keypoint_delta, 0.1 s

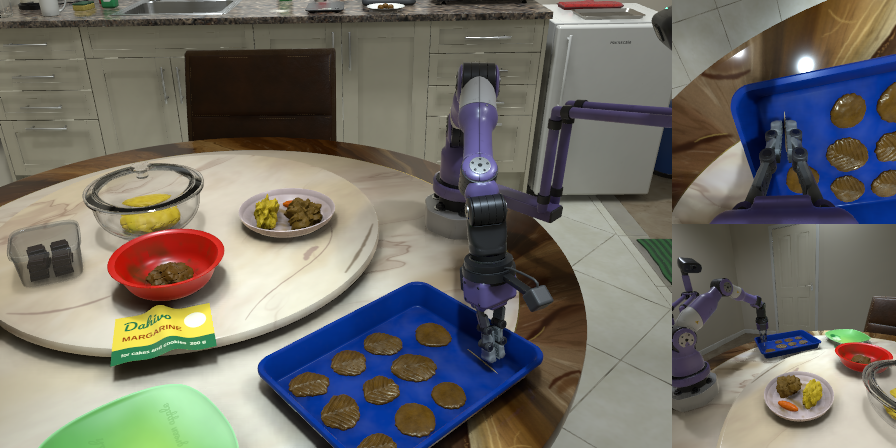R 208 568 678, 10 98 -16, -86 0 -52, 4. Camera 567, -1 47 88, 100 2 0

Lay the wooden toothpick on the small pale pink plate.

R501511498504501502496500497
